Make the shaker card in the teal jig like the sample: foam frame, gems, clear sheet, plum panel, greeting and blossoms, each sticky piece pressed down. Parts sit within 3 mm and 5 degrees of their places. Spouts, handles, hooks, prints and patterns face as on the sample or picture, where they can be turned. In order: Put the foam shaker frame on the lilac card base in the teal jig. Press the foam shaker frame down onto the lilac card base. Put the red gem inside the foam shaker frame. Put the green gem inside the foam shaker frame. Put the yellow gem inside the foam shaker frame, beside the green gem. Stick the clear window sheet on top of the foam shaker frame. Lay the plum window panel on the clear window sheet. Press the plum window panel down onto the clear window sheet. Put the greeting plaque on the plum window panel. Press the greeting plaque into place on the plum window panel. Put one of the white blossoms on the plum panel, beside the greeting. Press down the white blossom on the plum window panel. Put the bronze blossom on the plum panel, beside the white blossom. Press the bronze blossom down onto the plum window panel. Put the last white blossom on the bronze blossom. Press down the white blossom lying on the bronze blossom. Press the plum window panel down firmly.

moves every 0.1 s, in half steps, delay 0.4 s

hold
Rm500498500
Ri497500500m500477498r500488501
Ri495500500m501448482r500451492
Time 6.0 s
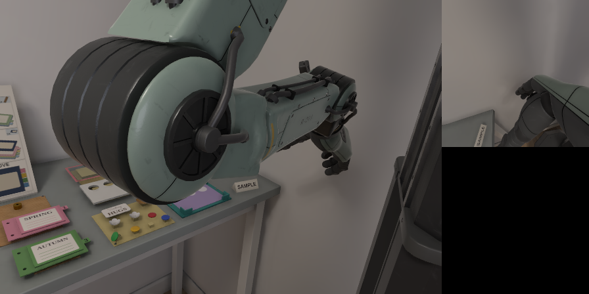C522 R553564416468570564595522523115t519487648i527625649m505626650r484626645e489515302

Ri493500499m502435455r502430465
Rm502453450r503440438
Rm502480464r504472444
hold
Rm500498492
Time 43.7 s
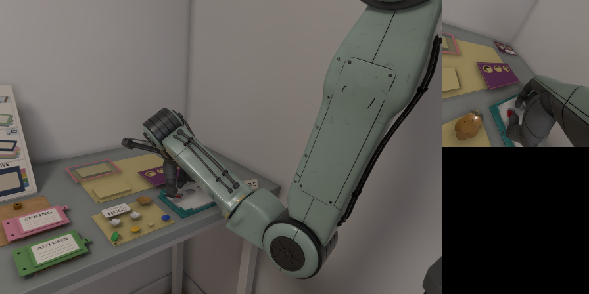C522 R478606434501600506526494596009t522537628i524576631m508554579r487550570e541579353

R450500415514464501500r500500502
R450500413515462504500m500500501
R447498413515462504500
R450500415513464503500
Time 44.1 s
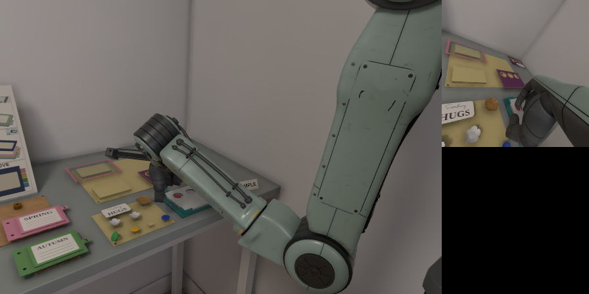C522 R469603420497599517502484599009t522537628i524576630m508552588r487549578e550580347

R456500428512466502500
R464502440512470502500
R476500457509474502500
R486500473506478502500
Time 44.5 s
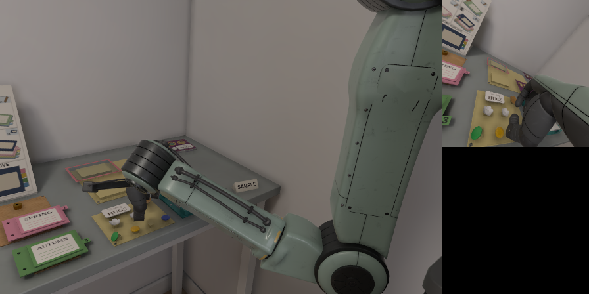C522 R458602401490596527475471593009t522537628i524576630m508552589r487549580e557579345

R492500488504486501500
hold
hold
hold
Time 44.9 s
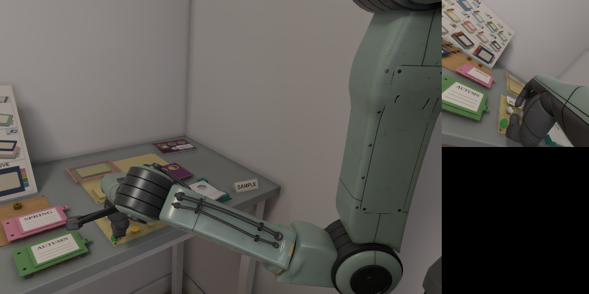C522 R451602389483593532456464582009t522537628i524576630m508552589r487549580e562579346

Ri500500501
Rt515508503i498511506m499500507r500499501
Rt542526500i499539512m498513537r499501522
Rt554547487i505576498m497564560r496528555
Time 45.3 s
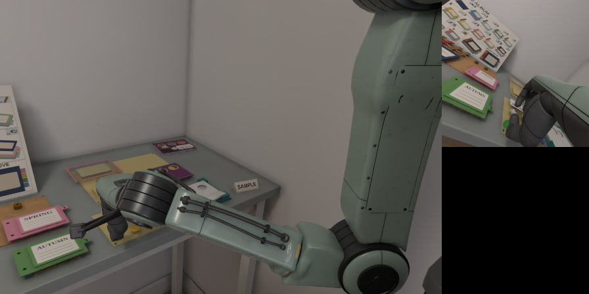C522 R450602389481593533453462580009t522537628i524576630m508552589r487549580e562579346

Rt542561469i506579480m498616534r492588556
Rt510563460i510553474m500616493r492620515
Rt493544468i508521483r495595482
Rt491521483i506504496m501513491r500533484
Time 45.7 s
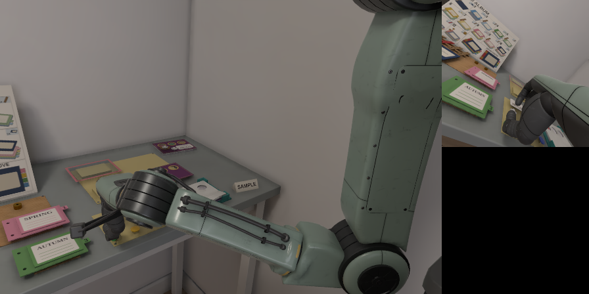C522 R450602389481593533453462580009t551551632i522602642m507556614r486547593e562579346

Rt492503500i499492509m500490508r500503497
Rt494484512i490456531m499444525r501471517
Rt486467517i488419534m500396499r504415511
Rt474451511i493408521m502395461r508390469
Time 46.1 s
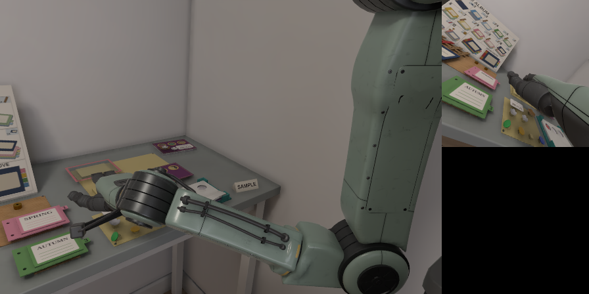C522 R450602389481593533453462580036t577620590i533670618m506680626r478667624e562579346

Rt464448497i499430502m503433443r507419443
Rt472463493i501465496m502479462r504468449
Rt484481494
Rt491495496i501494498m500499493r500499492
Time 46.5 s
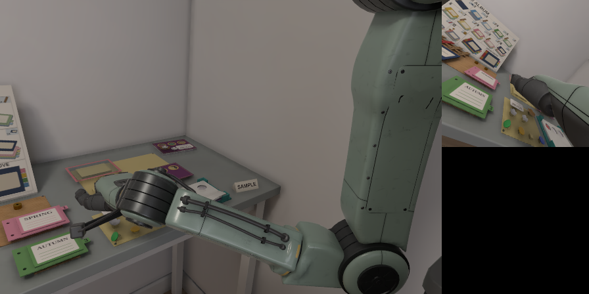C522 R450602389481593532453463580000t563600604i522611652m505593645r481605643e562579346

R500502500t496498498r500500495
R500510500t497499499
R501518498
Rr500500499
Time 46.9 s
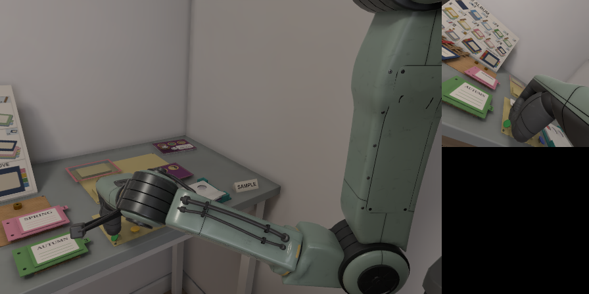C522 R450602389481593533453462580000t531554598i522562650m508553594r486548585e562579346

R500504500
hold
hold
R502508501
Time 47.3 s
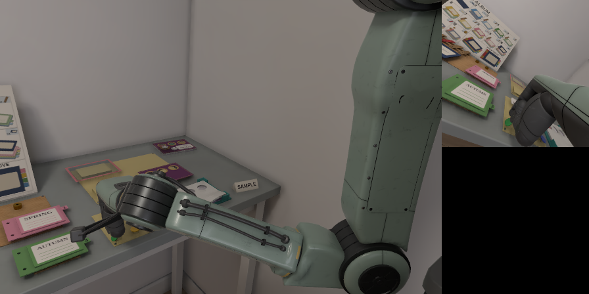C522 R450604388481593533453462580000t528552597i523557649m508552590r486548580e563579346

R503518500
R503520500
R502516501
R500512500
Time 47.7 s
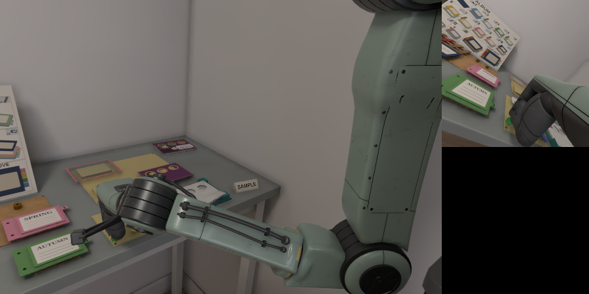C522 R450605389481593533453462580000t528552597i523557649m508552590r486548580e563579346

R501508498
R501508498i500502501
R498506499
R498506499
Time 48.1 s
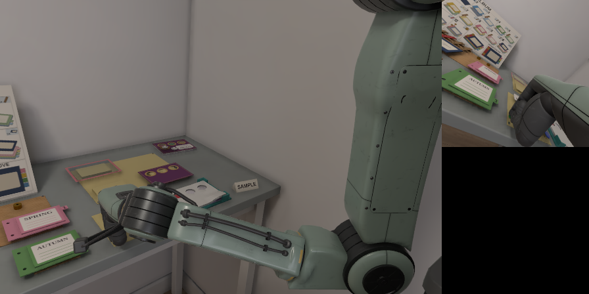C522 R450609388481593533453462580000t528552597i523557649m508552590r486548580e564579346

R495504496i499500500
R494504495
R494502495i500499500
R494502495
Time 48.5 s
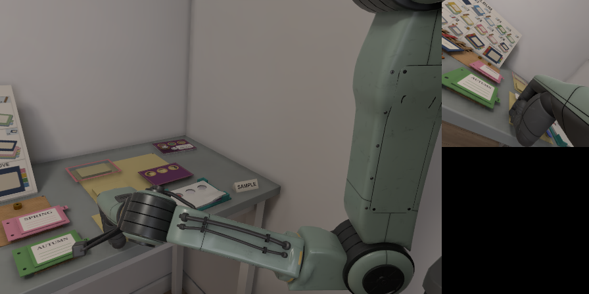C522 R450610388481593533453462580000t528553597i523558649m508552590r486548580e564579346

R494502495
R492502494
R492500494
R492500494
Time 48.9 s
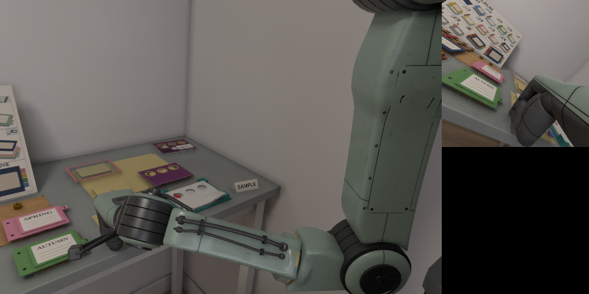C522 R448611387481593533453462580000t527553597i523557649m508552590r486548580e563579346

R494500495
R495500496
R495500496
hold
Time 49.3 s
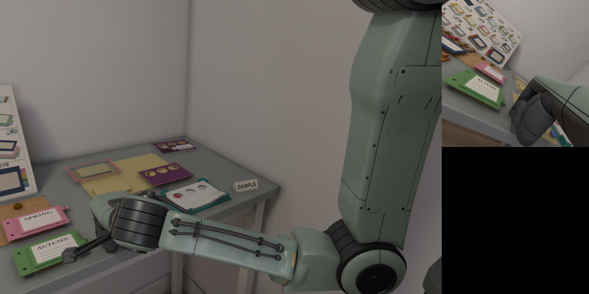C522 R447611386481593533453462580000t527553597i523557649m508552590r486548580e561579347

hold
R500494500
R502484501
R502472501
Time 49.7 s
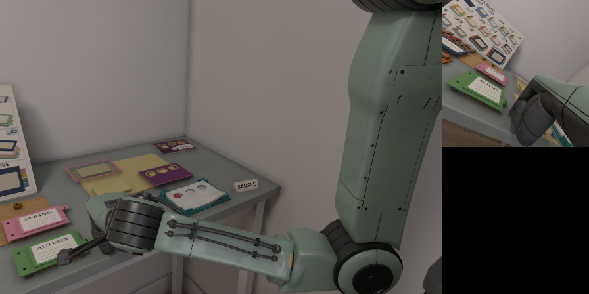C522 R446611385481593533453462580000t527553597i523557649m508552590r486548580e560579347

R503464503
R503466503
R502474501
R502488501
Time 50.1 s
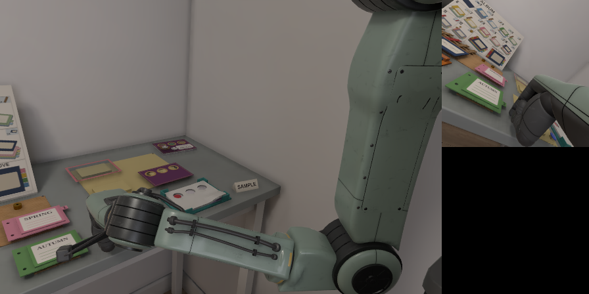C522 R446607385481593532453462580000t527553597i523557649m508552590r486548580e560579347

hold
R500500500
hold
R500500503497498497500
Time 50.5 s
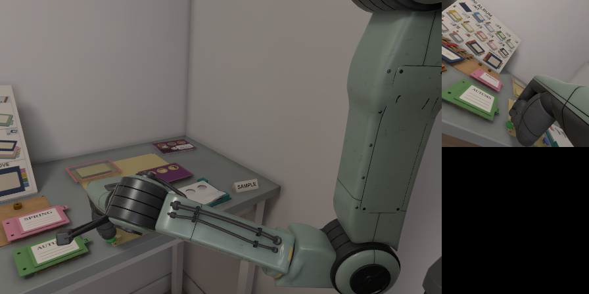C522 R447602385481593532453462580000t527553597i523557649m508552590r486548580e559579347

R503502513483490489500
R507502523470484480500
R507500526463480475500
R505500522463478475500
R501498514477486484500
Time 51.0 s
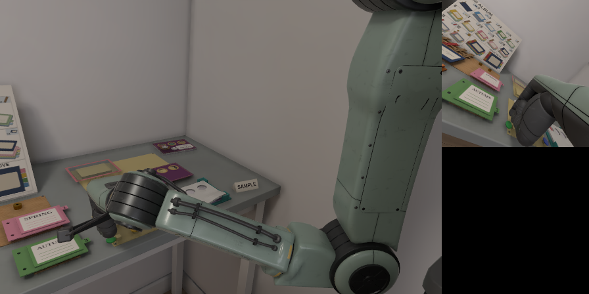C522 R447602386484595527449469580000t527553597i523557649m508552590r486548580e558579346

hold
hold
hold
hold
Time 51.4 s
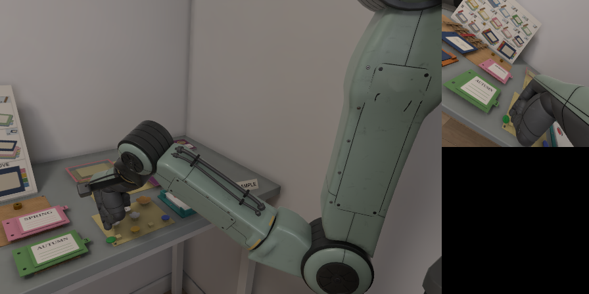C522 R449603390498600502436497577000t527553597i523557649m508552590r486548580e549580347

R500500500500498500500t500500501i500503501
R500500500t499500515i498518504
Rt496483542i496540505
Rt494451550i497553501
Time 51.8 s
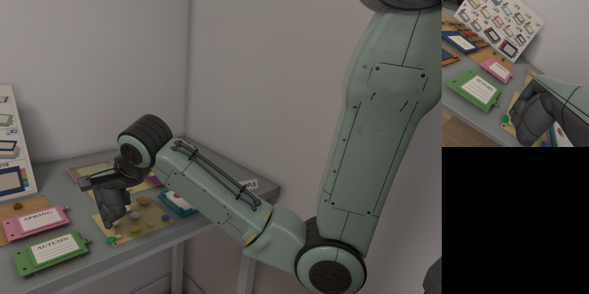C522 R449602390498600502436497577000t527553597i523557649m508552590r486548580e549580347

Rt494438534i499547496
Rt496451510i500530494
hold
R500500500t499492498
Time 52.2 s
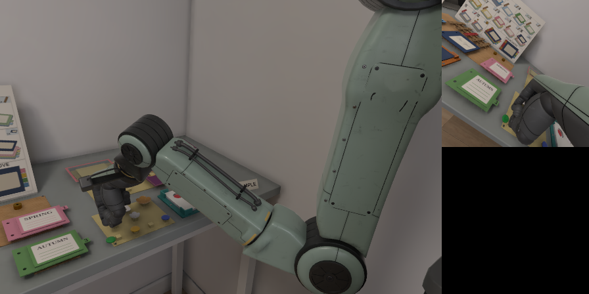C522 R449602390498600502435498576035t522524646i520604653m508552590r486548580e549580347

hold
hold
Rt500499500
Rt500502501i499498500
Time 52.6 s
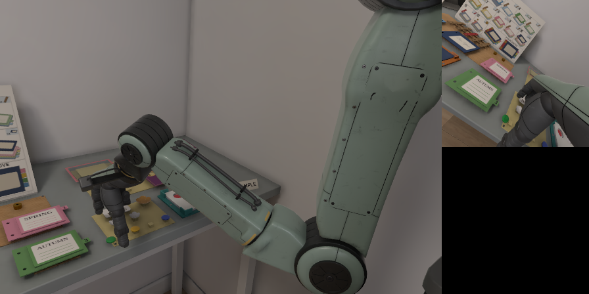C522 R449603390498600502435498576080t519487648i520621650m508552590r486548580e549580347

R500502500t500506501i499494500
Rt500509501i500492500
R500502500t500510501i500495499
R500504500t500511500
R500506500t500511500i500496499
R500506500t500510500i500493500
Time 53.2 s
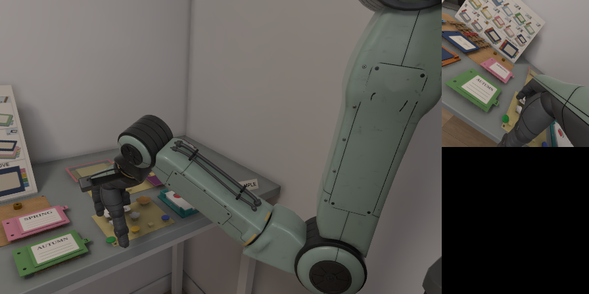C522 R449603390498600502435498576070t520493649i519612652m508552590r486548580e549580347

R500506500t500508498i500490496
R500506500t500509492i500490490
R500506500t501510485i501491485
R501508498t502510482i502492484
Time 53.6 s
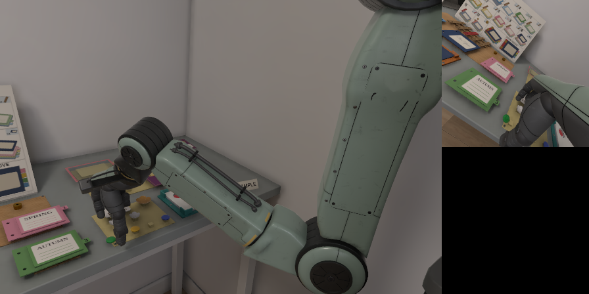C522 R449604390498600502435498576054t520506649i519606650m508552590r486548580e549580347

R503510500i503491490
R502510501t501506494i502490496
R500510500t500508498i501490499
R500508500t500510500i500495500
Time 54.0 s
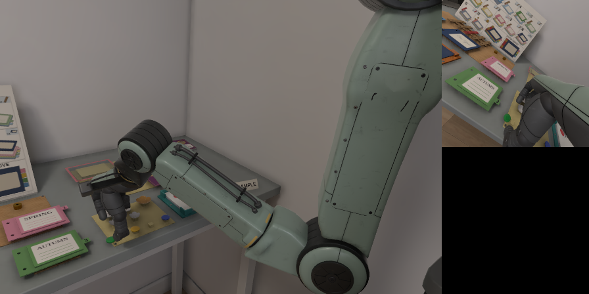C522 R449605390498600502435498576033t521520635i521592635m508552590r486548580e550580346

R500508500i500496500
R500508500t500502500i500498500
R500508500t501500500
R500508500t500501500
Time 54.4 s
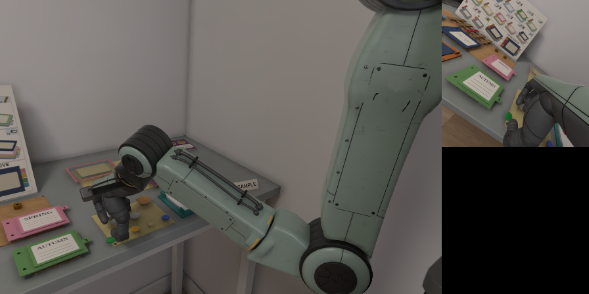C522 R449608390498600502435498576019t522529629i523581631m508552590r486548580e551580346

R500508500t500499499i500498499
R500506500t501502498i501496498m500500498r500500498
R500504500t500500499i500499500m500501500r501500500
R500504500t500503500i500499500m500500499r500500499
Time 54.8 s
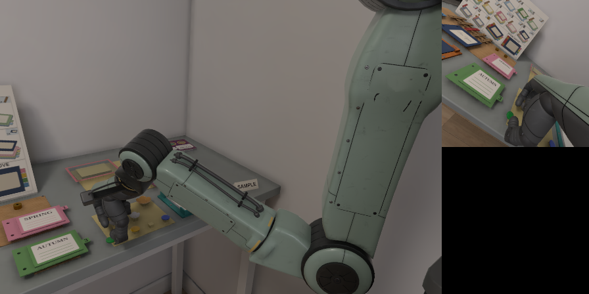C522 R449609390498600502435498576015t522532629i523579631m508552590r486548580e551580346

R500506500t500501501i500502501m500500501r500500501
hold
R500504500
R500504500
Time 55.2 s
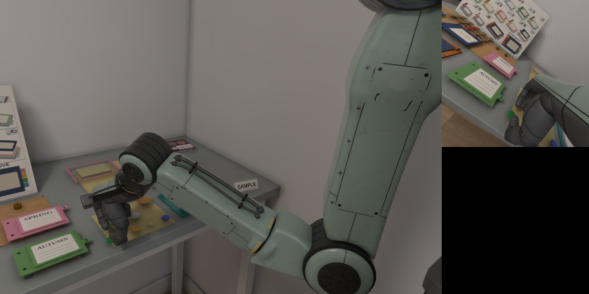C522 R449611390498600502435498576013t522533628i523577630m508553589r487548579e552580346

R500504500
hold
R500502500
hold
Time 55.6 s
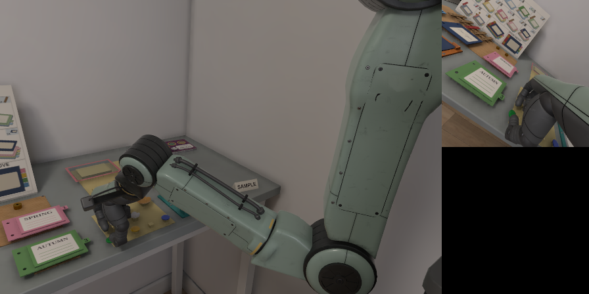C522 R449612390498600502435498576012t522534629i524578630m508552589r487548580e552580346

hold
hold
R502508501
R502514501
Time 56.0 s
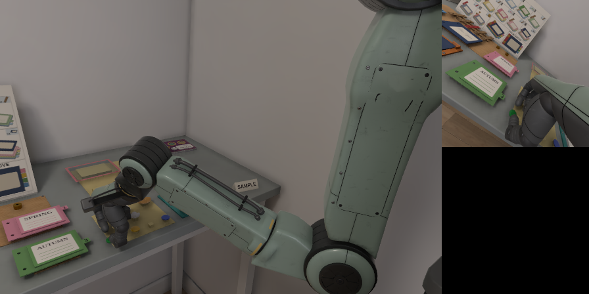C522 R449612390498600502435498576012t522534629i524578630m508552589r487548580e552580346

R502514501
R502510501
hold
hold
Rt500501500i500498500
